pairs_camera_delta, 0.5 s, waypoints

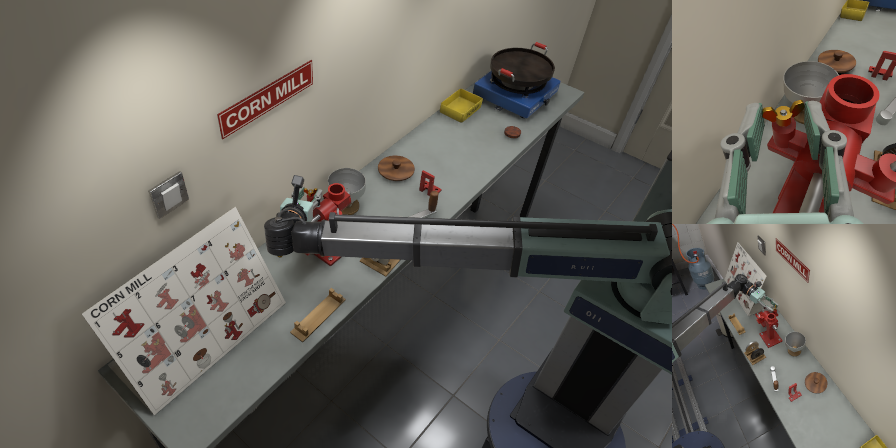R -69 -78 1521, 26 -46 85, 96 18 -19, 36. Base. Camera 1275, 0 -68 -74

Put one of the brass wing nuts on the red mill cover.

position x=+0 y=+2 z=+2 grip=+7 | base forward=+0 left=+0 turn_left=+0.0
